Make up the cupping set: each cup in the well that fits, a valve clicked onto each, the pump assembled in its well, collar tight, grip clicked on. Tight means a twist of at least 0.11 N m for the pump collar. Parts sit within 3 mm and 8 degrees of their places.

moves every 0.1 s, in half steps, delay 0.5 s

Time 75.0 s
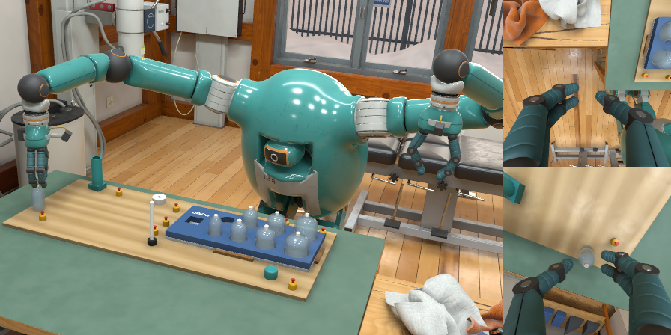C521 R377648587502600499513499401041t500470645i512528647m488528646e412588653 L613612545501600500408501538024t500521646i512480647m488480647e665585589

R497528496500500502500
R500542498
R500548500
R500540502
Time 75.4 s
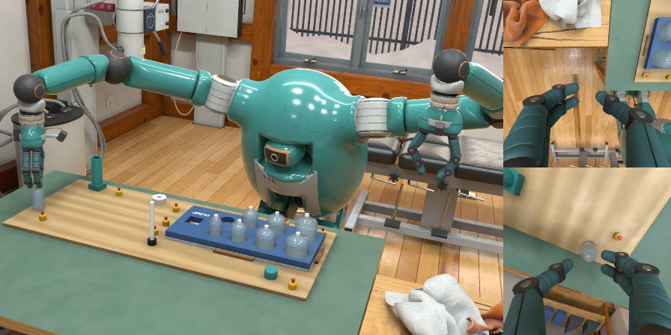C521 R376648588501600499513499401041t500470645i512528647m488528646e412588653 L613612545501600500408501538024t500521646i512480647m488480647e665585589

R500526500
R500512500
hold
R500500500
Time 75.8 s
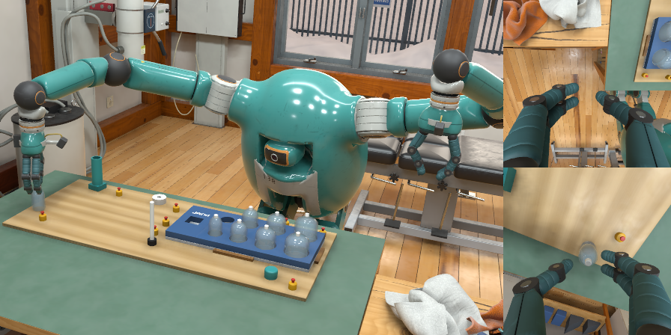C521 R376655587501600500513500401041t500470645i512528647m488528646e412590652 L613612545501600500408501538024t500521646i512480647m488480647e665585589

hold
Rt500503500i500496500m500496500
Rt500511500i500489500m500489500
Ri500489500
